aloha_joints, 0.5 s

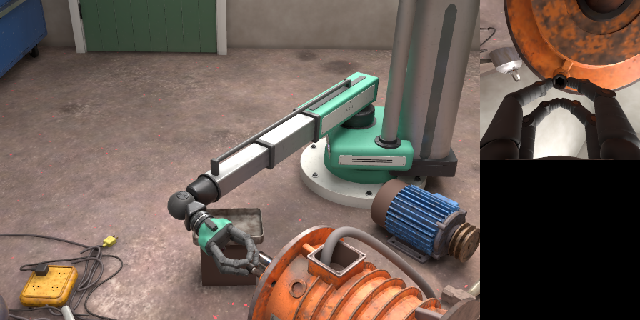R joints -54 210 210 80 -83 -158, 399 895 301, -72 67 -17, -68 -64 36, 15, tips 18 -15 146, 18 16 145, -18 5 143, -18 -5 143. Torso joints 12. Camera 349 1907 1184, 6 -86 -51, -100 -6 -1
[-0.946, 0.210, 0.210, 1.400, -1.448, -2.749, 0.12, 0.018, -0.015, 0.146, 0.018, 0.016, 0.145, -0.018, 0.005, 0.143, -0.018, -0.005, 0.143, 0.012]

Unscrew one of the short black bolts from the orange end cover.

[-0.948, 0.208, 0.208, 1.396, -1.441, -2.850, 0.20, 0.018, -0.022, 0.146, 0.018, 0.021, 0.145, -0.018, 0.013, 0.144, -0.018, -0.013, 0.144, 0.012]
